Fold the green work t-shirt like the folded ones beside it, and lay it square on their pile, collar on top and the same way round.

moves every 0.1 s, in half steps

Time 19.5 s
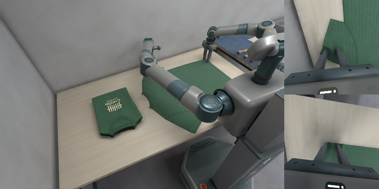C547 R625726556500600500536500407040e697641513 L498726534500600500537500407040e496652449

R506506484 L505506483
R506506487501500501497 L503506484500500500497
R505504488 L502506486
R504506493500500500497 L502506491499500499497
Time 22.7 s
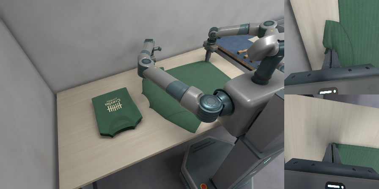C547 R626726553500600501536501407004e700641513 L499726531500600501537501407004e492652446

R503502497 L500498494
R503500497 L501490493
R504496496 L502480489
R504492493 L505468486
R504486493 L507454480
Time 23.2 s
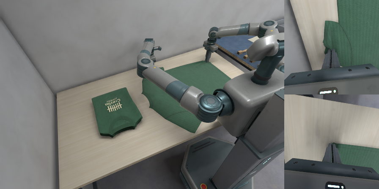C547 R627725553500600500536500407004e701641513 L500724530500600500537500407004e491651445

R504482490 L510446477
R504476490 L512438468
R505474486503500500500 L513434461e482462476
R506474484506500503500 L517430454501500501500
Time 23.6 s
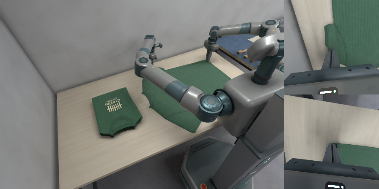C547 R627722552500600501536501407004e702639512 L501715526500600501537501407004e488646441

R508474483510500504500 L520428448504500501500
R509476481513500506500 L522432442506500503500
R509476478513500506500 L523436438506500503500
R507478477514500505500 L526442435506500503500
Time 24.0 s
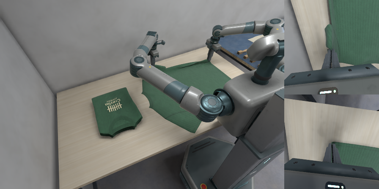C547 R628718549497600507536508407004e707637510 L505704517498600504537504407004e482639433

R509480475514500505500 L527448430506500503500
R510482474514500505500 L530456428507500501500e469474448
R511484475515500508500 L530464425507500501500e469478445
R510486474515500508500 L531470423506500503500e472482448
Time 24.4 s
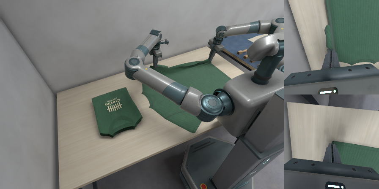C547 R630716545494599515536516408004e713635508 L509696506497600508537509407004e476634423

R511490472515500508500 L531480420506500503500e473488449
R510492474514500505500e528494487 L531488420506500503500e475492450
R511494472514500505500e528496487 L531496420504500501500
R510498474514500505500e523498489 L531504420504500501500
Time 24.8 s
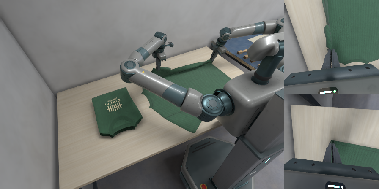C547 R632714541491597523535525410004e719634505 L514694494495599512537513408004e471632414

R511502472514500505500 L531512420506500503500
R511504475513500506500 L531522423506500503500
R511506475515500508500 L530528425507502501500
R510508477516500506500 L529536429507502501500
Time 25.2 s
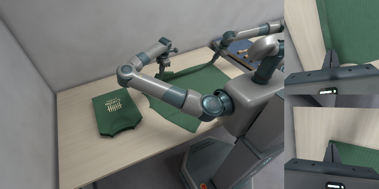C547 R633715537488594531534533412004e724635503 L519697482493599516536517408004e467634407

R510512477516500506500 L526542432507500501500
R507512477514500505500 L525550436506500503500
R507514480514500505500 L524556441506500503500
R506516481513500506500 L522560445506500503500
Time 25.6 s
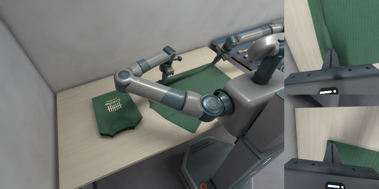C547 R635717534485591539533542415004e727638501 L523704471492598520536521409004e464638402

R506518484513500506500 L520562451506500503500e489526485
R505518486 L518558459
R505516488506500503500 L514554467
R504514490 L510548474
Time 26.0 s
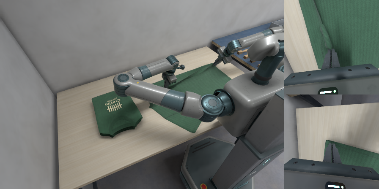C547 R635720532483588544532547418004e730641501 L525714464491597522535524410004e463642400

R502512491 L507542480
R503508494 L506534484
R501506496 L505526488
hold
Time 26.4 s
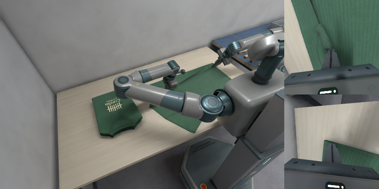C547 R636722531483588544532548418004e730642501 L526721462491597522535524410004e463646400

L501506496
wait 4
R501500499
R503500500
hold
